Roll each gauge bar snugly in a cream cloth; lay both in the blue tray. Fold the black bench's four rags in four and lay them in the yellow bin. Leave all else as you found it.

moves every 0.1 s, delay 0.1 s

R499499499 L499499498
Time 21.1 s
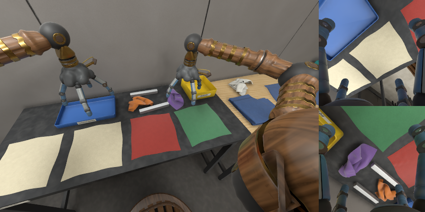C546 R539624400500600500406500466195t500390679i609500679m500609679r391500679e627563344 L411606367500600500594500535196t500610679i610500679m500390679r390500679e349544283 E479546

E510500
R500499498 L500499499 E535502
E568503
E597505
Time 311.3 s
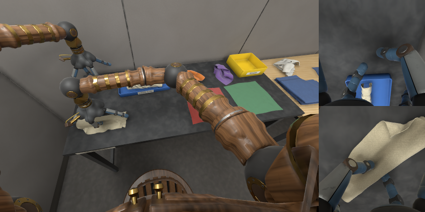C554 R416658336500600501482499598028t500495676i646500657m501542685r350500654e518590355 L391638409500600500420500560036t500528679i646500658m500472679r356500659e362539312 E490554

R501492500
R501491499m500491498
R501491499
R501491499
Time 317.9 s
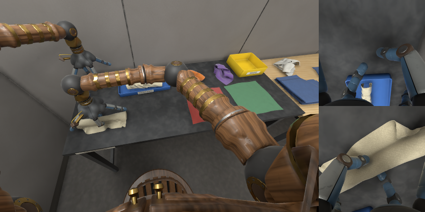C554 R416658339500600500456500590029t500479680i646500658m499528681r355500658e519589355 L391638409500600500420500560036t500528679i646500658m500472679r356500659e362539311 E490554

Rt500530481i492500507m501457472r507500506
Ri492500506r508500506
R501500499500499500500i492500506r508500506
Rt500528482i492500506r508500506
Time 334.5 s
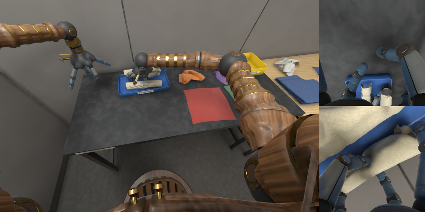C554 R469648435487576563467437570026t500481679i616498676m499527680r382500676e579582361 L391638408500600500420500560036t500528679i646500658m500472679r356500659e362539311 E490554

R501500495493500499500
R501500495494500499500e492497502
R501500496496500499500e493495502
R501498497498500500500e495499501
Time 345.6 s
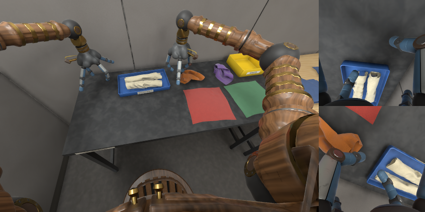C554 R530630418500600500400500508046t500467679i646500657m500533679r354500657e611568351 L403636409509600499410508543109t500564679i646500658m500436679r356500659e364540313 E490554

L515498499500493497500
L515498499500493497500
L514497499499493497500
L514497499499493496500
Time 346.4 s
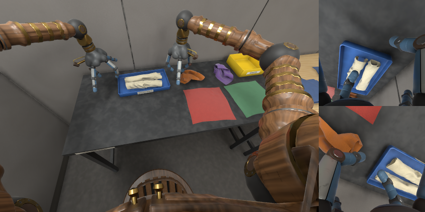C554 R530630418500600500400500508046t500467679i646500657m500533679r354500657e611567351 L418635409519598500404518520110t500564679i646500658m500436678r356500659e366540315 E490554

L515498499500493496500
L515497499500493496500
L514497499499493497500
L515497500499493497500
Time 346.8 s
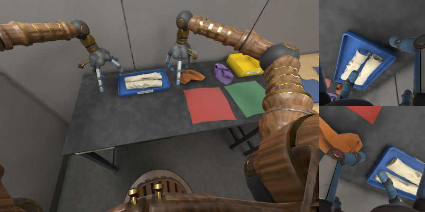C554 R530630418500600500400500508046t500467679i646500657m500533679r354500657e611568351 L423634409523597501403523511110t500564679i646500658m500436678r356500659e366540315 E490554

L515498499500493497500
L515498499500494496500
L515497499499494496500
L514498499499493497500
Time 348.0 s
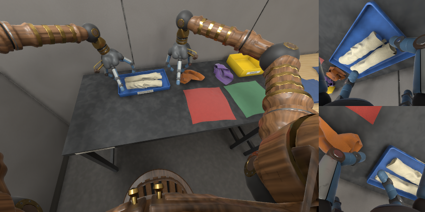C554 R530630418500600500400500508046t500467679i646500657m500533679r354500657e610567351 L443635410533594506407534485110t500564679i646500658m500436678r356500659e369540318 E490554

L511509499
L511509500
L511509500
L508511499
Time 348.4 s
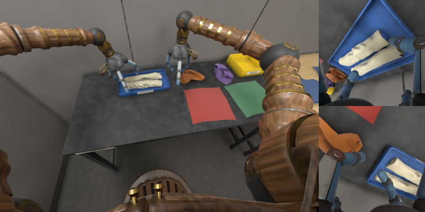C554 R530630418500600500400500508046t500467679i646500657m500533679r354500657e610567351 L449640410534594506407534484110t500564679i646500658m500436678r356500659e373543322 E490554

L505513499
L503514499
L501514499
L500512499
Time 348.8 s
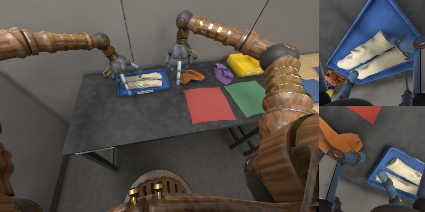C554 R530630418500600500400500508046t500467679i646500657m500533679r354500657e610567351 L451647411534594506407534484110t500564679i646500658m500436678r356500659e374546323 E490554

L500509499
L500506499
L500504499
hold
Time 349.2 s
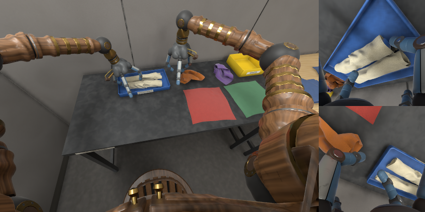C554 R530630418500600500400500508046t500467679i646500657m500533679r354500657e610567351 L452650411534594506407534484110t500564679i646500658m500436678r356500659e374548324 E490554

hold
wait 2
L499499499
L498499498
hold
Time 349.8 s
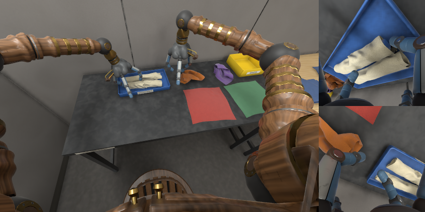C554 R530630418500600500400500508046t500467679i646500657m500533679r354500657e610567351 L451651411534594506407534484110t500564679i646500658m500436678r356500659e374548324 E490554

hold
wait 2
L501499499
L502499500
L503499500
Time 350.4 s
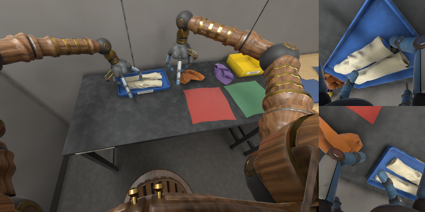C554 R530630418500600500400500508046t500467679i646500657m500533679r354500657e610567351 L451651410534594506407534484110t500564679i646500658m500436678r356500659e374548324 E490554

L503500499
L504500499
L504499499
L503499500
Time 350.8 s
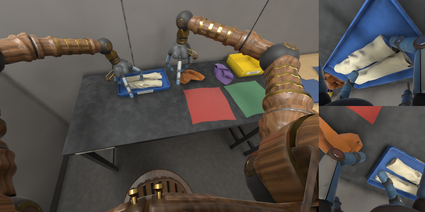C554 R530630418500600500400500508046t500467679i646500657m500533679r354500657e610567351 L453651411534594506407534484110t500564679i646500658m500436678r356500659e375548324 E490554

L503499500
L504499499
L504499499
L504500499
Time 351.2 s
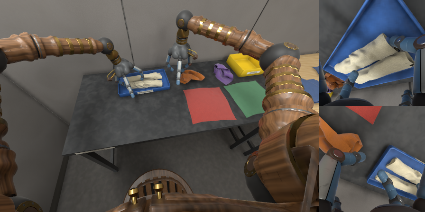C554 R530630418500600500400500508046t500467679i646500657m500533679r354500657e610567351 L454651411533594506407534484111t500565679i646500658m500436678r356500659e376548325 E490554

L504500499t500499500
L503499499
L502499500
hold
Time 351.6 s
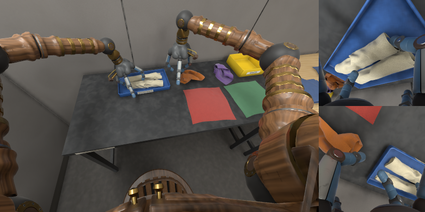C554 R530630418500600500400500508046t500467679i646500657m500533679r354500657e610567351 L456651411533594506407534484111t500566679i646500658m500436678r356500659e377548326 E490554

Lt500498500
hold
hold
hold
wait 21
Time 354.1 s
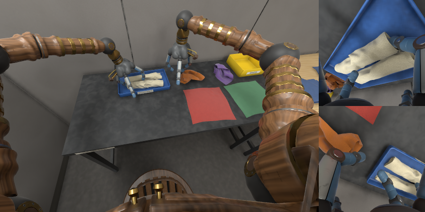C554 R530630418500600500400500508046t500467679i646500657m500533679r354500657e610567351 L456651411534594506407534484110t500564679i646500658m500436678r356500659e377548326 E490554

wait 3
L497498498
L494496497
L492494497t500501500
L491492497t500501500
L491489497
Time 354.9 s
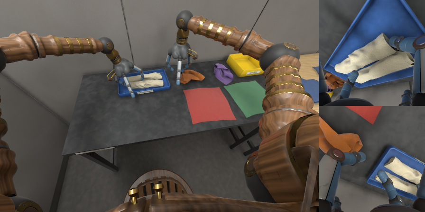C554 R530630418500600500400500508046t500467679i646500657m500533679r354500657e610567351 L454650411534594506407534484109t500564679i646500658m500436678r356500659e375547324 E490554

L493486498
L494485498
L494485497
L494486496
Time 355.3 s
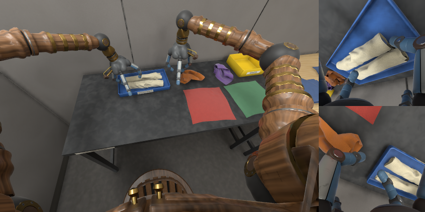C554 R530630418500600500400500508046t500467679i646500657m500533679r354500657e610567351 L451645410534594506407534484110t500565679i646500658m500436678r356500659e373544322 E490554

L492487495
L490490494500503502500
L488493493500505504500
L488496492500506505500
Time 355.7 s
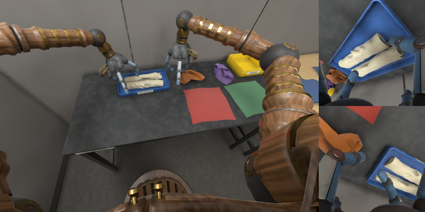C554 R530630418500600500400500508046t500467679i646500657m500533679r354500657e610568351 L447640409532594505407533486110t500565679i646500658m500436678r356500659e371541320 E490554

L488499492500506506500
L488499492500506506500
L488499491500506505500
L487499491500506505500
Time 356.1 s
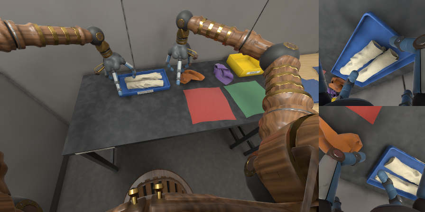C554 R530630418500600500400500508046t500467679i646500657m500533679r354500657e610568351 L441639405524597503403524496110t500565679i646500658m500436678r356500659e371536318 E490554

L487499491500506505500
L487499491500506505500
L487499491500506505500
L488499491500506505500
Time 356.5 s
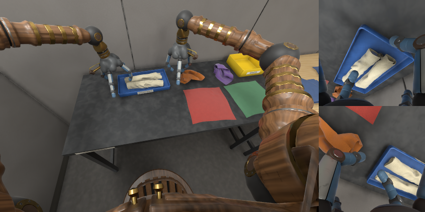C554 R530630418500600500400500508046t500467679i646500657m500533679r354500657e610568351 L436639402518598501402518504110t500565679i646500658m500436678r356500659e370534317 E490554

L488499491500506506500
L488499491500506506500
L488499491500506505500e499500499
L488499491500506505500e498501499
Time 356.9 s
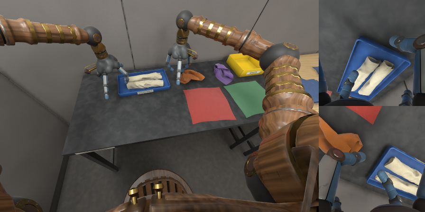C554 R530630418500600500400500508046t500467679i646500657m500533679r354500657e610568351 L430639399510600500401510514110t500565679i646500658m500436678r356500659e370531316 E490554

L488499491500506505500
L489499492500505505500
L491500494500504504500
L494499495500503503500
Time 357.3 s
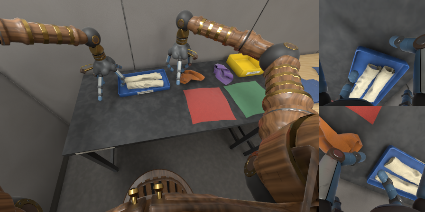C554 R530631418500600500400500508046t500467679i646500657m500533679r354500657e611568351 L424639395502600500403502523110t500565679i646500658m500436678r356500659e369528314 E490554

L496499496500502502500e497508501
L498499498
hold
L500499499
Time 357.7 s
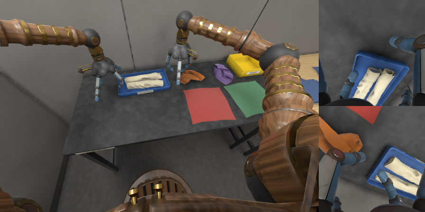C554 R530631418500600500400500508046t500467679i646500657m500533679r354500657e610568351 L422639394500600500403500526110t500565679i646500658m500436678r356500659e368530313 E490554

hold
hold
L504499498501499500500
L509499497502497500500
L514499495502496500500
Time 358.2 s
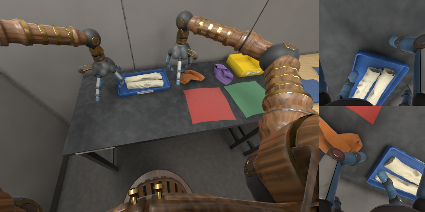C554 R530631418500600500400500508046t500467679i646500657m500533679r354500657e611568351 L424639394500600501403499523110t500565679i646500658m500436678r356500659e368529313 E490554

L518499495502495500500e502508505
L521499495503494500500e499514505
L522499494503494499500
L522499494503494499500
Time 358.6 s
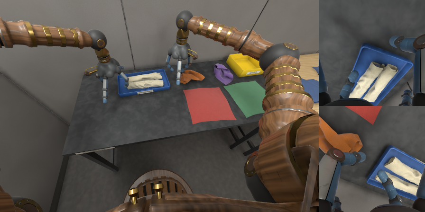C554 R530631418500600500400500508046t500467679i646500657m500533679r354500657e610568351 L432639392499600505401499516110t500565679i646500658m500436678r356500659e368530314 E490554

L522499494503494500500
L522499494503494500500
L523498494503494500500
L522499494503493500500
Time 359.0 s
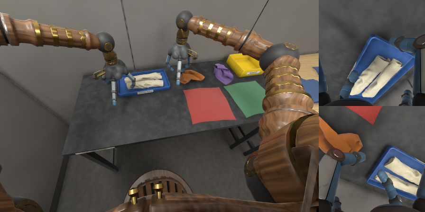C554 R530631418500600500400500508046t500467679i646500657m500533679r354500657e610568351 L443639390499600510400498505110t500565679i646500658m500436678r356500659e374527317 E490554

L522499494503493499500e506508508
L522499494503494499500e503516509
L522499494503494500500e506511509
L522499494503494500500
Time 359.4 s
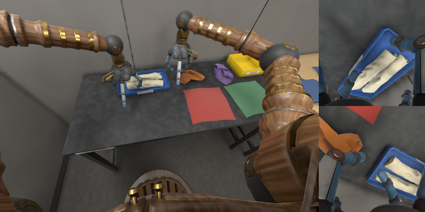C554 R530631418500600500400500508046t500467679i646500657m500533679r354500657e610568351 L452639388498599514400499496110t500565679i646500658m500436678r356500659e375529319 E490554

L523499494503494499500
L522500495503494500500
L521503495503494500500
L519508497502496500500
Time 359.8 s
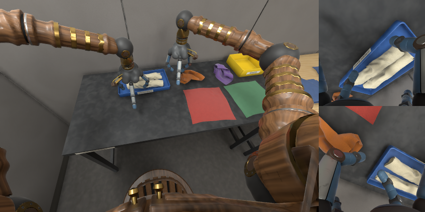C554 R530630418500600500400500508046t500467679i646500657m500533679r354500657e610568351 L462639386497598518401499486110t500565679i646500658m500435678r356500659e381528323 E490554

L517513498e519502512
L514514499e535477509
L511512499e546460504
R500499498 L510510500e546465503
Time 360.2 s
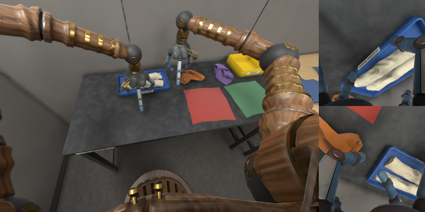C554 R530631418500600500400500508046t500467679i646500657m500533679r354500657e611568351 L469645386496598519401499484110t500565679i646500658m500435678r356500659e392524327 E490554

L509513501e541479505
L507516502e536490506
L503516502e526498506
L500513501e516502506
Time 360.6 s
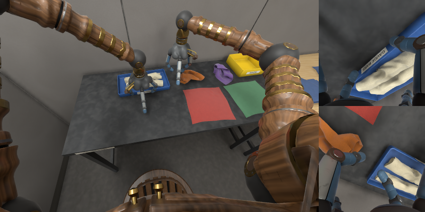C554 R530631418500600500400500508046t500467679i646500657m500533679r354500657e610567351 L472652387496598519401499484110t500565679i646500658m500435678r356500659e411512328 E490554

L499509500e509504505
L499506499e506505504
L499503499
hold
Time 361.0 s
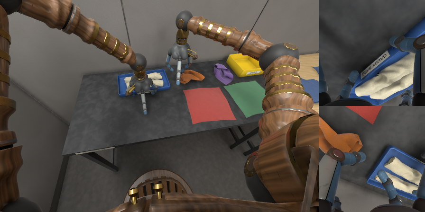C554 R530631418500600500400500508046t500467679i646500657m500533679r354500657e610568351 L473656387496598519401499484110t500565679i646500658m500435678r356500659e416512329 E490554

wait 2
L499499499
L499499501e493509503
L499499503e490512504
L498500503e490513504
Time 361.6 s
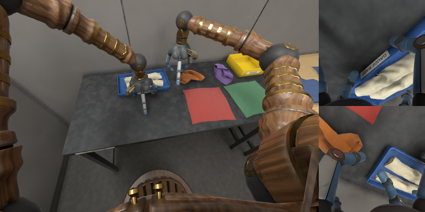C554 R530631418500600500400500508046t500467679i646500657m500533679r354500657e610568351 L472656388496598519401499484110t500565679i646500658m500435678r356500659e415513330 E490554

L499500503e490513504
L498499504e490513504
L498499505e491512504
L499499505e492513504
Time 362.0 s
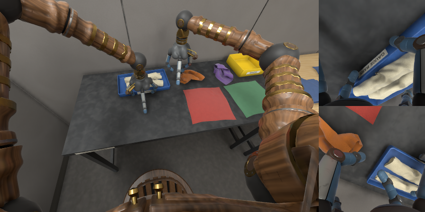C554 R530631418500600500400500508046t500467679i646500657m500533679r354500657e610568351 L472656390496598519401499484110t500565679i646500658m500435678r356500659e411517331 E490554

L498500505e491514504
L498499505e491515504
L498500505e491514503
L499500506e492514503
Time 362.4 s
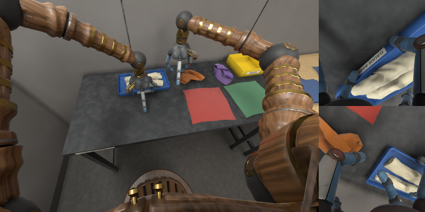C554 R530631418500600500400500508046t500467679i646500657m500533679r354500657e610568351 L472656392496598518401499483110t500565679i646500658m500435678r356500659e408521332 E490554

L498499506t500499500e492513503
L498499505e492514503
L498499504e492514503
L499499504e492514503
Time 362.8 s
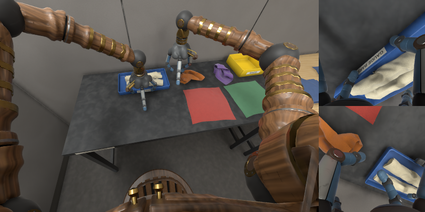C554 R530631418500600500400500508046t500467679i646500657m500533679r354500657e610568351 L471656395496598518401499483111t500565679i646500658m500435678r356500659e404526333 E490554

L499500503t500498500e493514503
L499499502e494512502
Lm499500501e495509501
hold
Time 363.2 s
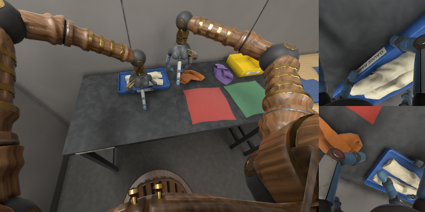C554 R530631418500600500400500508046t500467679i646500657m500533679r354500657e610568351 L471656396496598518401499483110t500565679i646500658m501435679r356500659e401530333 E490554

hold
L502497496t500496500m499503500r498500498e498505501
L503494492t500491500m499508500e495505500
L504491487t500488500m500512500e493504499
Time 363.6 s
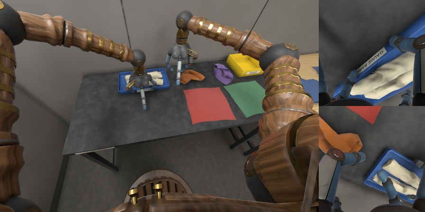C554 R530631418500600500400500508046t500467679i646500657m500533679r354500657e610568351 L471655396496598519401499484109t500564679i646500658m500436679r356500659e400530333 E490554

L505489484500501500500t500488500m500513500e496496497
L505488484499507500500t500488500m500513500e495499497
L504488487498513501500t500488500m500513500e489508498
L502489489497515501500t500488500m500513500e489509499
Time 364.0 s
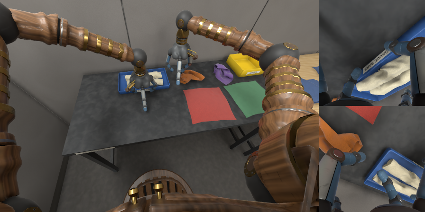C554 R530630418500600500400500508046t500467679i646500657m500533679r354500657e610568351 L474650390497598518400499491076t500547679i646500658m500452679r356500660e396529331 E490554

L502488490496515501500t500497499m500505498r498500498
L503488489496515501500t500492497i496500503m500513495r501500500
L503488489497515501500t500496500i500500499m500505500r497500497
L502487490497515501500t500496499i499500500m500505499r497500497
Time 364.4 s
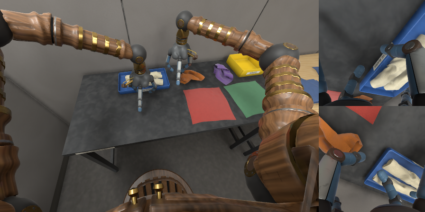C554 R530631418500600500400500508046t500467679i646500657m500533679r354500657e610568351 L475646386499599514401497512057t500538678i645500659m500462677r358500661e394529330 E490554

L502487490496515500500t500493498i496500504m500510497r499500499
L502488489496515500500t500501501i502500499m500499501r495500496
L502489489497515501500t500497500i499500501m500504499r496500497
L502488490497515501500t500503502i503500497m500495503r494500494e495510501
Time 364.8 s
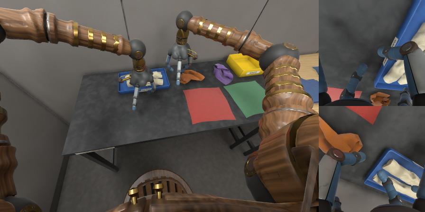C554 R530631418500600500400500508046t500467679i646500657m500533679r354500657e610568351 L476641381501600509406498535041t500532677i643500660m500471676r360500663e392528329 E490554

L503488489497515501500e492517502
L502489489497515501500m500496502e495513502
L502489489497514501500e499507502
L502489491497512501500
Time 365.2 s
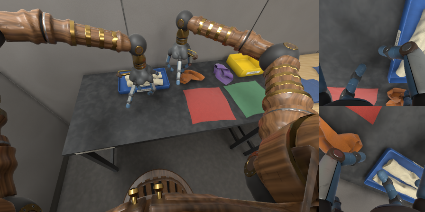C554 R530631418500600500400500508046t500467679i646500657m500533679r354500657e610568351 L478635376501600504419498559049t500534679i646500658m500466679r355500658e389531328 E490554

L502491493497510501500
L501494494498508501500
L501496496499505500500
L500497497
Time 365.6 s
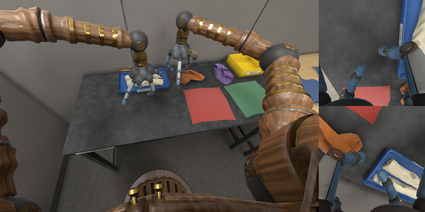C554 R530631418500600500400500508046t500467679i646500657m500533679r354500657e610568351 L479632373500600501428499570049t500534679i646500657m500466679r354500657e389531328 E490554

hold
L499499498500500500500
hold
hold
B500497500
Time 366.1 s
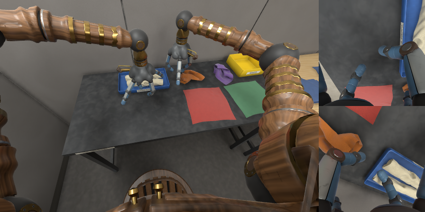C554 R530631418500600500400500508046t500467679i646500657m500533679r354500657e610568351 L479632373500600500429500570049t500534679i646500657m500466679r354500657e389531328 E490554

B500491500
B500484500
B500477500
B500470500
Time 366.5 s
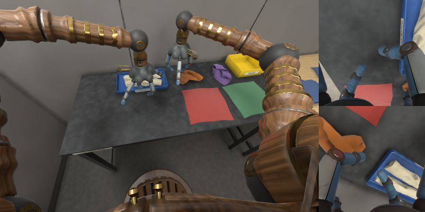C554 R530631418500600500400500508046t500467679i646500657m500533679r354500657e611568351 L479632373500600500429500570049t500534679i646500657m500466679r354500657e390531328 E490554

B500465500
B500460500
B500455500
B500450500
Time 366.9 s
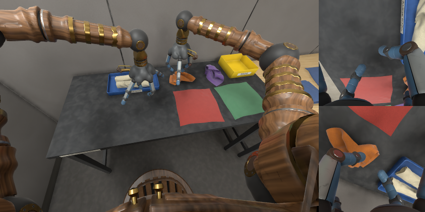C554 R530631418500600500400500508046t500467679i646500657m500533679r354500657e608568350 L479632373500600500429500570049t500534679i646500657m500466679r354500657e387531328 E490554

B500446500
B500443500
B500440500
B500438500
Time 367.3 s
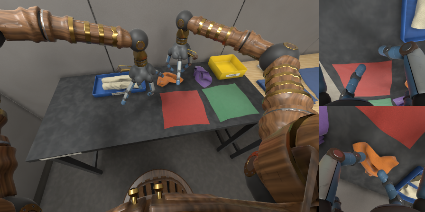C554 R530631418500600500400500508046t500467679i646500657m500533679r354500657e607568350 L479632373500600500429500570049t500534679i646500657m500466679r354500657e386531328 E490554

B500437500
B500436500
B500435500
B500436500
